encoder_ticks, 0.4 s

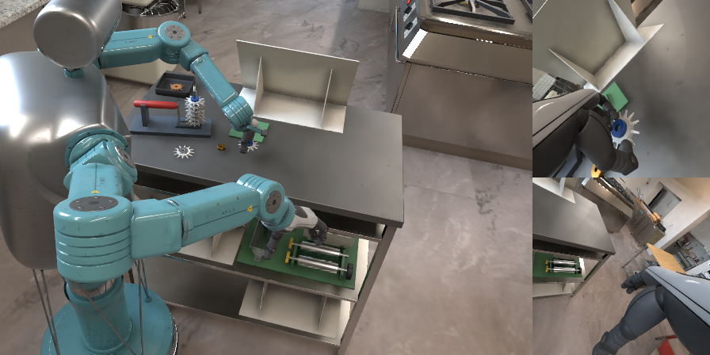R joints 40 120 -39 128 92 -38 27, 386 -442 197, 0 0 -100, 100 0 0, 96, tips 15 -12 123, 21 106 124, 4 106 125. L joints 100 8 -116 82 65 -87 128, 554 92 30, -1 1 -100, -67 -74 0, 24, tips 15 -20 107, 16 -74 107, 6 -44 68. Torso joints 292. Base. Camera 2 -919 904, 40 64 -66, 88 -46 9
2499,3415,1606,3502,3093,1618,2359,96,15,-12,123,21,106,124,4,106,125,3187,2139,733,2986,2788,1055,3504,24,15,-20,107,16,-74,107,6,-44,68,292,0,0,2048

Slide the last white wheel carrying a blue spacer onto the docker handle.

2497,3414,1607,3503,3090,1619,2361,96,15,-12,123,21,106,124,4,106,125,3316,2249,770,3151,2864,982,3491,9,17,-30,104,18,-64,104,6,-44,64,292,0,0,2048
